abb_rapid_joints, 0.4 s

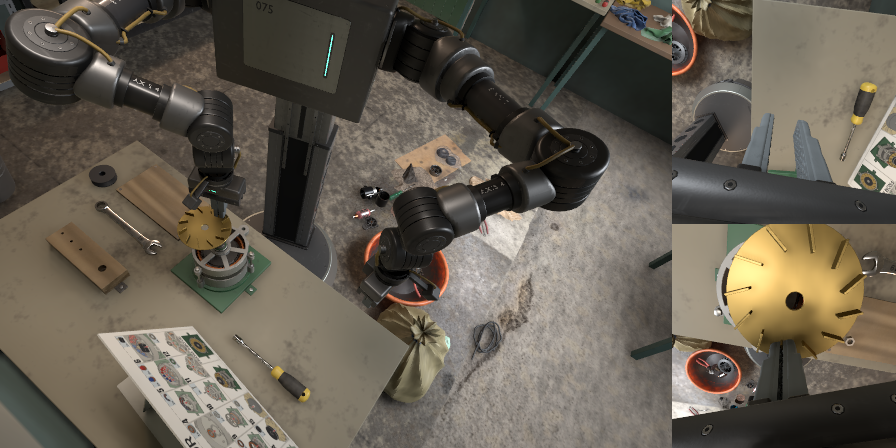R joints 95 6 -113 122 -69 -7 20, 374 -70 198, 0 -1 -100, 6 -100 1, 1. L joints 101 45 -116 111 -70 1 37, 480 320 232, 0 -1 -100, 88 -48 1, 22. Torso joints 885. Base. Camera 860 194 973, -58 0 -81, -25 95 18
T_ROB_R: MoveAbsJ [95.0,6.0,-112.6,121.6,-68.8,-7.0,19.7], vmax, fine, tool0;
T_ROB_R: g_MoveTo 1.4;
T_ROB_L: MoveAbsJ [101.4,44.6,-115.9,111.4,-70.1,1.1,36.7], vmax, fine, tool0;
T_ROB_L: g_MoveTo 22.1;
Set_torso [885.4];
Set_base [0.0,0.0,0.0];

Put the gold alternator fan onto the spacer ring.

T_ROB_R: MoveAbsJ [95.0,1.1,-112.2,118.2,-68.4,-5.9,21.4], vmax, fine, tool0;
T_ROB_R: g_MoveTo 0.0;
T_ROB_L: MoveAbsJ [101.2,44.6,-115.9,111.3,-70.0,1.0,36.7], vmax, fine, tool0;
Set_torso [887.1];
Set_base [-0.1,0.0,0.0];
